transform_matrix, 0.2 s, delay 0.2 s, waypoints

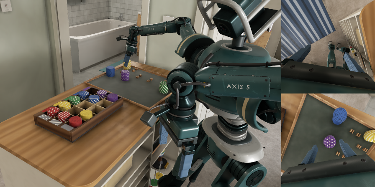R 230 -728 128, 24 -5 -97, -22 -98 0, 72. L 370 259 252, 0 0 -100, 0 -100 0, 110. Base. Camera 609 661 659, -30 -84 -46, -95 31 6
right matrix: 0.946 -0.215 0.244 0.230 -0.209 -0.977 -0.050 -0.728 0.250 -0.004 -0.968 0.128; gripper: 0.072
left matrix: 1.000 0.001 0.001 0.370 0.001 -1.000 0.000 0.259 0.001 0.000 -1.000 0.252; gripper: 0.110
base: 0.000 0.000 0.000

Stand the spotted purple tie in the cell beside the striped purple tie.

right matrix: 0.946 -0.219 0.241 0.229 -0.212 -0.976 -0.056 -0.731 0.247 0.002 -0.969 0.103
base: 0.000 0.000 0.001
